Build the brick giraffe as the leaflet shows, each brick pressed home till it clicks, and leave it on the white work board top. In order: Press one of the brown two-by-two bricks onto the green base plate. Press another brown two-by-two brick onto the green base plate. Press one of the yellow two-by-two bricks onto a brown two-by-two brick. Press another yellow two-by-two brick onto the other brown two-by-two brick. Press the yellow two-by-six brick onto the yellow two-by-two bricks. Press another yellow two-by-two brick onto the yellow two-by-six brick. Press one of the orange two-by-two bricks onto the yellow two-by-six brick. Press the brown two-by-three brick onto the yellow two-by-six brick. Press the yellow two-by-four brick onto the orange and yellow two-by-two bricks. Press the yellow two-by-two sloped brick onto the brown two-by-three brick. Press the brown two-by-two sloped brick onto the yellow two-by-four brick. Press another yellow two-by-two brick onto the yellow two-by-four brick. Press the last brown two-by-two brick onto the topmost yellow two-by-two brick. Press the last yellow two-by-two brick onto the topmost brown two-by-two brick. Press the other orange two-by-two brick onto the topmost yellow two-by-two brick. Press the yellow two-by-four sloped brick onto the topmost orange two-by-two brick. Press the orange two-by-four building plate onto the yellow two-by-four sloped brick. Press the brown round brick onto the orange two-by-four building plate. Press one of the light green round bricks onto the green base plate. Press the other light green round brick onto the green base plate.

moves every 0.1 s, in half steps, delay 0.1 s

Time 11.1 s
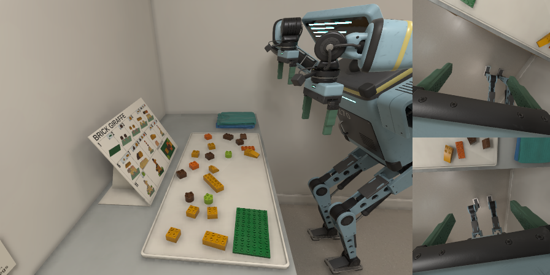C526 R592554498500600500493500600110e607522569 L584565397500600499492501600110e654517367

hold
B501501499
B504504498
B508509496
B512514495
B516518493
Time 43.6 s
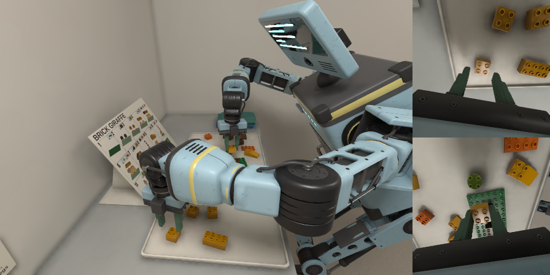C526 R529614449500600500600500510031e553544522 L475618355500600500593500463045e543561317

R515532477500502500500
R502526496
hold
hold
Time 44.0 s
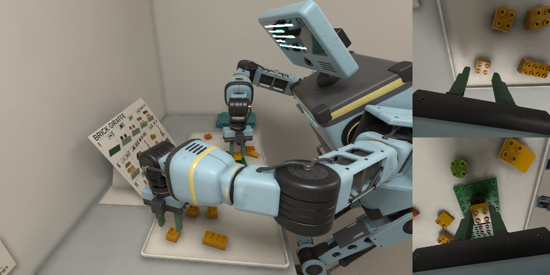C526 R533619444500600500600500507031e550546516 L475618355500600500593500463045e543561317

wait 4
R498500500
hold
hold
hold
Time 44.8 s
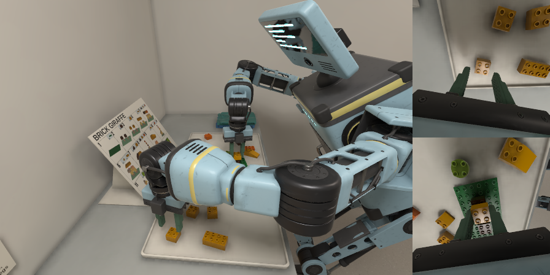C526 R532618444500600500600500508031e550546516 L475618355500600500593500463045e543561317

R496504504500502500500
R491510507
R493510505
R498508502
R500508500
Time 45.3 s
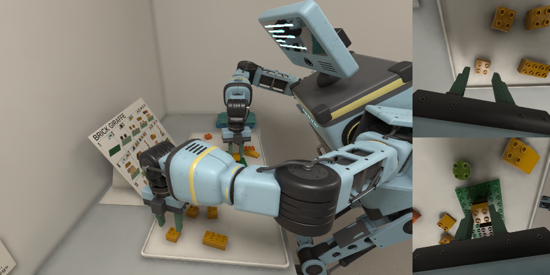C526 R531620445500600500600500507031e550547517 L475618355500600500593500463045e543561317

R500512500
R500518500
R500526500
R500528500
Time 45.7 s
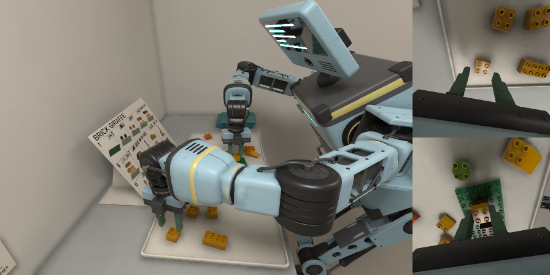C526 R531621445500600501600500507031e550547517 L476617355500600500593501463045e543561317

hold
hold
R500514500e500500500
R500502500e502494500
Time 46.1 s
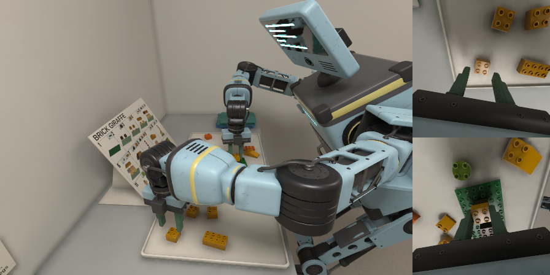C526 R531621445500600501600500507031e550547516 L476618355500600500593500463045e543561317

R502498500e502498502
Re502500504
R500502500
R500510500
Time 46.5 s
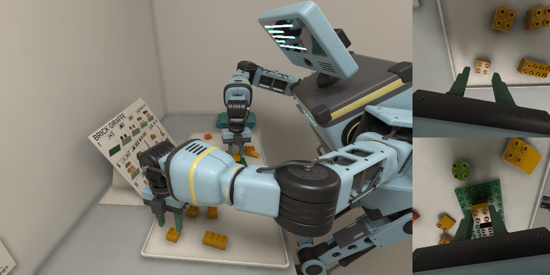C526 R531621445500600500600500507031e550547517 L476618355500600500593500463045e543561317

R500518500
R500524500
R500522500
hold
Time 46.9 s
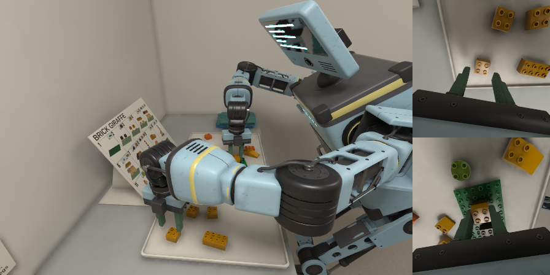C526 R531622445499600501600501507031e550547516 L476617355500600500593501463045e543561317

hold
R500512500 L502524502500498500500
R500504500 L504546502500496500500
R500502500 L504548500
L502532502
